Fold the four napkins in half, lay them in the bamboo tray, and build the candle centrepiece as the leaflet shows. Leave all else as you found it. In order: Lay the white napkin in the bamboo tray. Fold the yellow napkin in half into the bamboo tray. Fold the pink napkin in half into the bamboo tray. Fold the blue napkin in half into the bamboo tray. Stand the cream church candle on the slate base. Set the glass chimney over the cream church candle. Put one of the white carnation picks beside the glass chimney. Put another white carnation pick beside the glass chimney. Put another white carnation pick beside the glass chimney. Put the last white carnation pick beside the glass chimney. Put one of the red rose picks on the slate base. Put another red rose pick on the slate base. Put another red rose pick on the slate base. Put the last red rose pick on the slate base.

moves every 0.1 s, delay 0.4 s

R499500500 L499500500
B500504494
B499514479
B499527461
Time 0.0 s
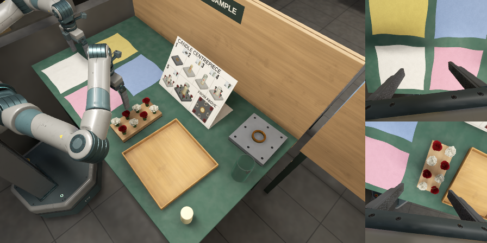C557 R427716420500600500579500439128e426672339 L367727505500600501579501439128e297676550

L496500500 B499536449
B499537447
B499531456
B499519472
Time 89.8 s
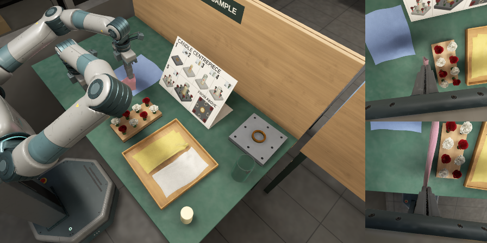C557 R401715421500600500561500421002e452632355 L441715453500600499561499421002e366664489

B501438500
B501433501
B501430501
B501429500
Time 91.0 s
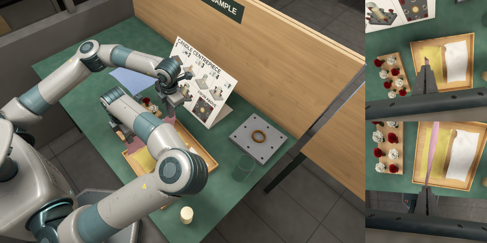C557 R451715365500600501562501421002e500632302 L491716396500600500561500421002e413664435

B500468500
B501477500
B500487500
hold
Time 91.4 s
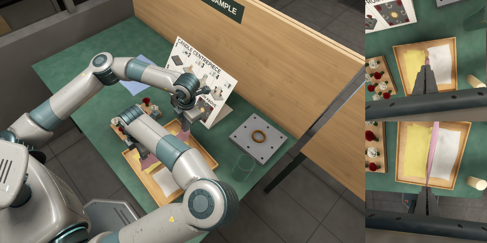C557 R467715347500600501562501421002e518632282 L507716379500600500561500421002e432664414

hold
hold
hold
hold
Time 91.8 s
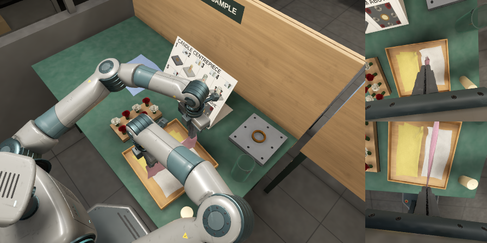C557 R471715342500600501562501421002e522632277 L512716374500600500561500421002e436664409

hold
hold
hold
hold
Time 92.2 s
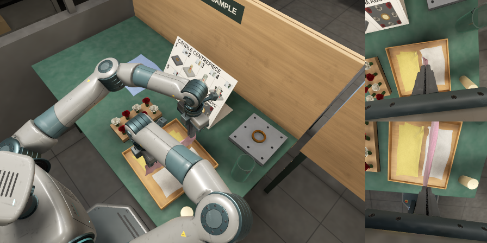C557 R471715343500600500562500421002e522632277 L511716374500600500561500421002e436664410

R502501497 L502500497
R505501494 L505500494
R509501490 L509501489
R512501486 L512502486
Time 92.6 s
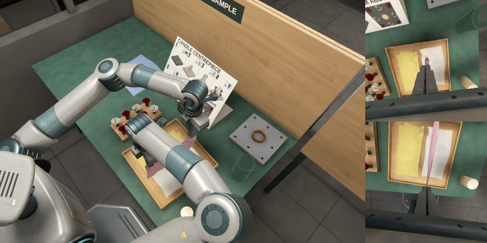C557 R471715342500600501562501421002e522632277 L511716374500600500561500421002e436664410

R516503483 L515503483
R518505480 L518504480
R519506478e510508473 L519506478
R519507478e509508473 L519507478
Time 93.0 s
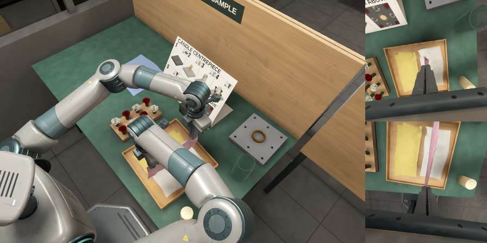C557 R473715340500600501562501421002e523632275 L513716372500600500561500421002e437664408

R518508479499501499500e509508474 L518508479
R518509480e509510477 L517508480
R517510480e509511477 L517510480
R516511481e509512476 L516510480
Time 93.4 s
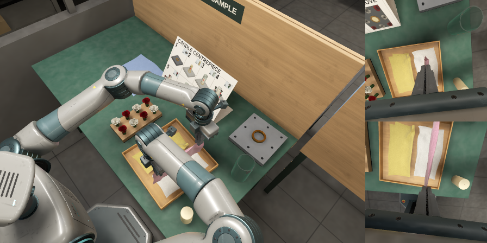C557 R479717334500600501562501421002e527635267 L520717365500600500561500421002e443665401

R515512481e509513476 L516511480
R515513481e508514477 L515512481
R514515481e509515477 L515515481
R513518482e509516478 L513519481
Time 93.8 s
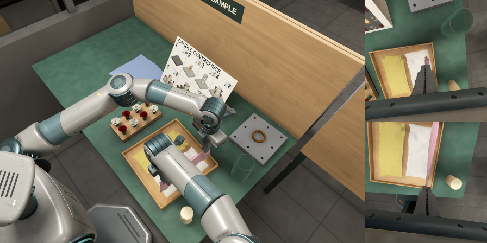C557 R486720327500600500561500421002e530638258 L526720359500600500561500421002e448666393

R510521484e508516483 L511522485
R507523488e507515489 L507523489
R504523493e506513495 L504522493
R501521497e505511501 L501521496
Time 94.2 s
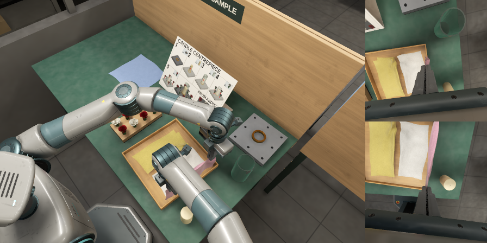C557 R491724321500600500561500421002e533643250 L532724352500600500561500421002e453669385

R500518499e504509502 L500517498
R499514500 L499513500
L499508500
hold
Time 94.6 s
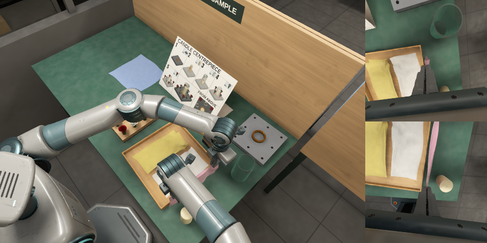C557 R494733317500600500561500421002e536649245 L535733348500600500561500421002e456674381

hold
hold
hold
hold
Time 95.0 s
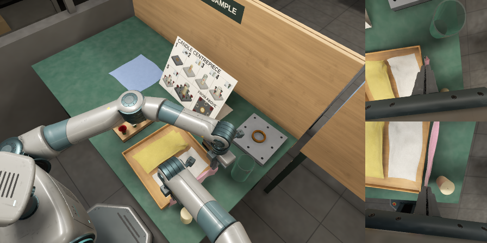C557 R494736317500600500561500421002e536651246 L535736348500600500561500421002e457676381

L498500501
hold
hold
hold
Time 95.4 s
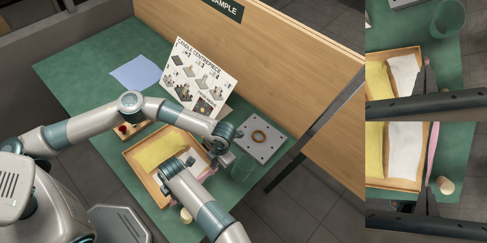C557 R494736317500600500561500421002e536651246 L535736348500600500561500421002e457676381

hold
hold
hold
R498502501 L498502502
R497504503 L497504504
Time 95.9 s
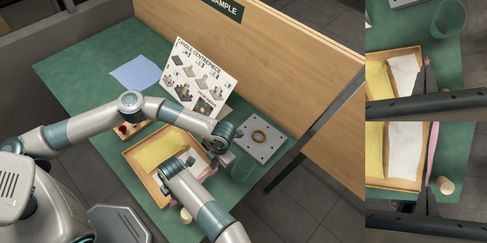C557 R494736317500600500561500421002e536651246 L535736348500600500561500421002e456676381

R495507506499500500500 L495506506499500499500
R494509508498500499500 L494508508498500499500
R493511511 L493510511497501498500
R492512513498500498500 L492512513497501498500
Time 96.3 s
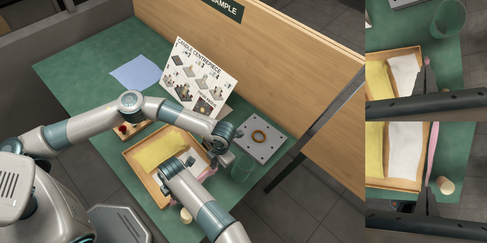C557 R494736317500600500561500421002e536651246 L535736348500600500561500421002e456676381

R491512514498500498500 L491513514497500498500
R490512515497500497500 L490513514497500498500
R490512515497500497500 L490512514496500497500
R491512515496500497500e493497538 L491511515496500497500
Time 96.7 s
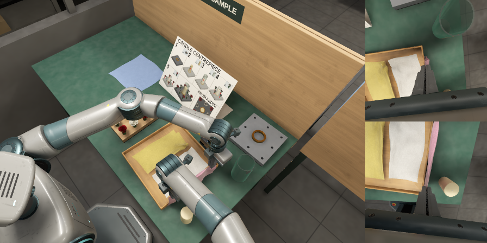C557 R492739320501600498561498421002e537651252 L533739351502600498561497421002e455678386

R491512515496500497500 L491511516495500497500
R491511515496500496500 L491511516495500496500
R490511515496500496500 L490511516495500496500
R490511515496500496500 L490511515496500496500
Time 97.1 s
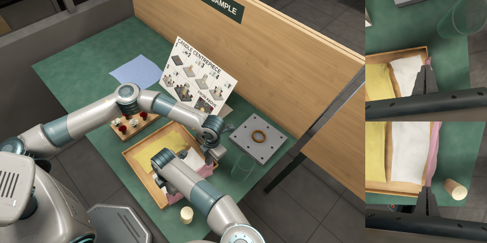C557 R490743325504600494561493421002e536651263 L530743356504600494561493421002e451681394

R489511515496500497500 L489510514496500497500
R489511514496500497500 L489510514496500497500
R489511514496500497500 L489511513495500497500
R488511513496500496500 L489511514495500496500
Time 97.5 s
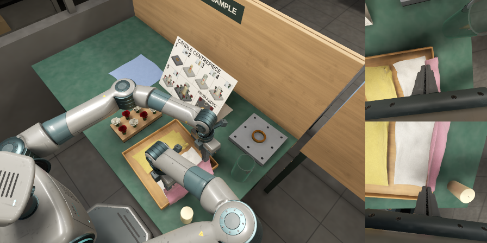C557 R486748331509599489560486422002e532651279 L527748362509599488560485422002e443686406

R488511514496500496500 L488511514495500496500
R488511513496500496500e484502534 L488511513496500496500
R489511513495500497500 L488512513496500497500
R489512513495500497500 L489511513496500497500
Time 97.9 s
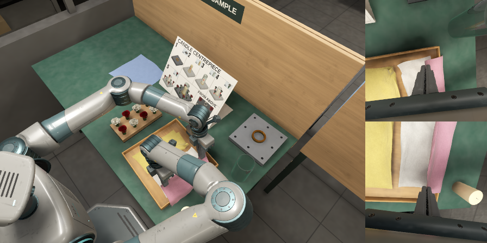C557 R483751336512598484560479423002e528652291 L524751367513598483560479423002e437690413

R489512513495500496500 L489512514495500497500
R489512513496500496500 L489512513495500496500
R489511513496500496500 L489512513495500496500
R489512513497500497500 L489511512496500497500
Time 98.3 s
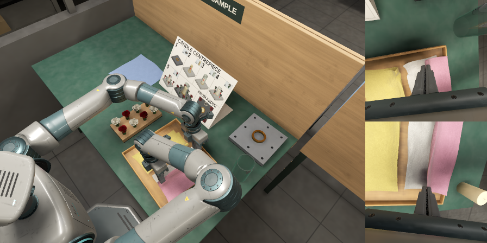C557 R480754340516596479559473424002e524652299 L520754371516596479559473424002e432693418

R490511511497500497500 L491511511497500498500
R492510509 L492509510498500498500
R494507507 L493508507
R495506505499500499500 L495505505499500499500
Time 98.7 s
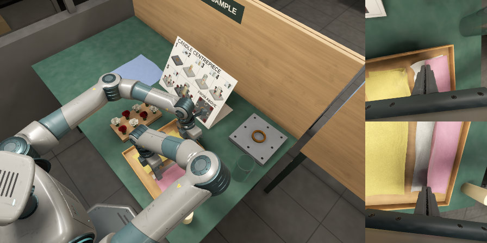C557 R476758344520594474558467425002e518655310 L517758376520594473557466425002e425698424

L497504502
hold
hold
hold
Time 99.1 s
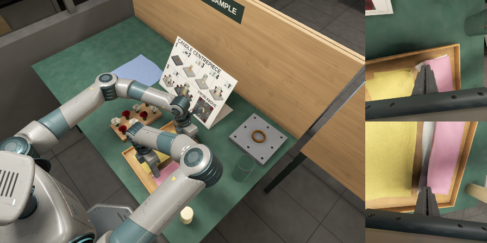C557 R473761348522593471557464426002e514658317 L514761379522593471557463426002e420702428

hold
L499500500
R500500500499500500514 L499499500500500499514
R500499500 L499498500
R499498500499500500520 L499497500500499499515
R498497500 L499496500
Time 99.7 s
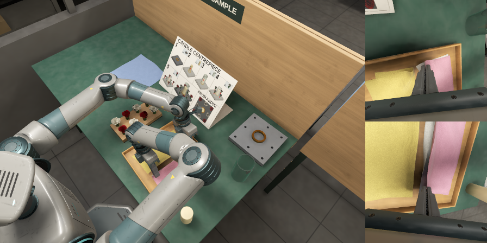C557 R473762348523593471557463426002e513659318 L514762379522593470556463426002e419703428

R498496500500500500510 L498495500500500500510
R499496501 L498495500
R499497501
L499498500
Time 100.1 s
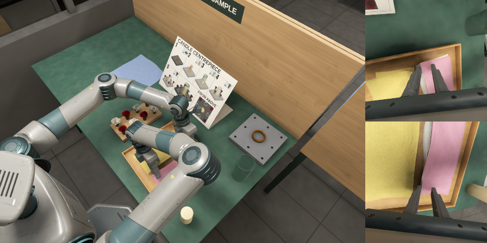C557 R473761348523593470557462427031e513659318 L514761380523593470556462426030e418703429

hold
hold
hold
hold
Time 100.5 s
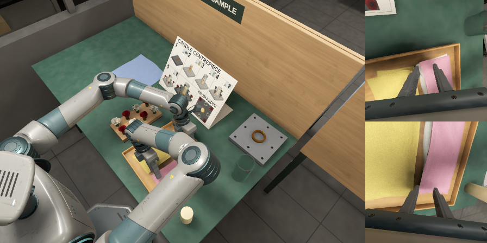C557 R473760349522593470557462427041e513658318 L513760380523593470556462427040e418702429

hold
L500501499
L500501498
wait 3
R499494500501500500500 L499494500501500501500
R498487501502500501504e501488493 L498487502502500501504
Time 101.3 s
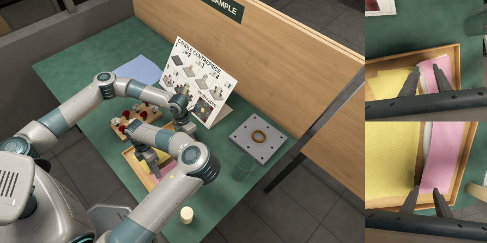C557 R473760349522593470557462427041e513658318 L513760380523593470556462427040e418702429

R496477504504500502500 L497477505504500503500
R494471507506500504504 L495470508505499504504
R492466512508499506500 L492465514508499506500
R490463518511498508504 L490462521510498508504
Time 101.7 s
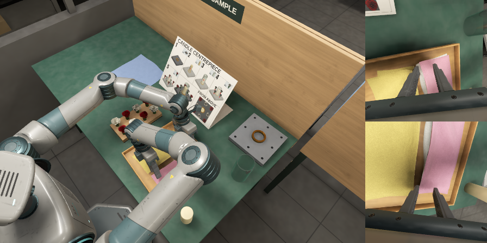C557 R473759349522593470557463427041e513658318 L513759380523593471557463426040e418701429

R489463526513497510500 L487462530513498510500
R488465533514497511503e509490481 L485465537514497512500
R489470536513497510500 L485471540513497511500
R490476535511498509500 L486477539511497510504
